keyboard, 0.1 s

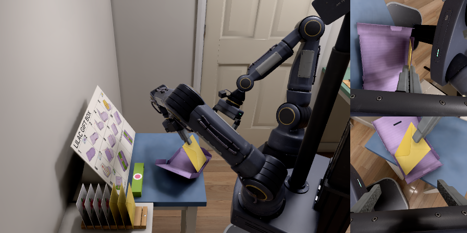R 190 738 999, -45 83 -33, -59 0 81, 110. L 64 765 950, 50 82 -28, 71 -57 -40, 0. Base. Camera 880, 1 56 83, 100 -1 0

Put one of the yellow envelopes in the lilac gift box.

L> f2 x1
